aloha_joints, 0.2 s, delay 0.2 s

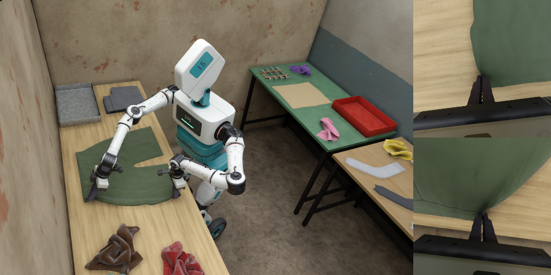R joints 93 -5 -115 37 -91 66 -114, 703 -66 819, 40 -14 -91, 34 94 0, 5. L joints 95 49 -102 125 88 -81 56, 358 181 815, 0 0 -100, -33 -94 0, 3. Torso joints 279. Base. Camera 1041 950 2134, -56 -50 -66, -73 67 11
[1.659, 0.860, -1.782, 2.187, 1.534, -1.421, 0.982, 0.03, 1.617, -0.082, -2.005, 0.638, -1.590, 1.144, -1.997, 0.04, 0.279, 0.000, 0.000, 0.000]

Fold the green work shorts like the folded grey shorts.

[1.654, 0.847, -1.782, 2.186, 1.533, -1.419, 0.993, 0.05, 1.619, -0.066, -2.008, 0.661, -1.593, 1.142, -1.989, 0.05, 0.279, 0.000, 0.000, 0.000]
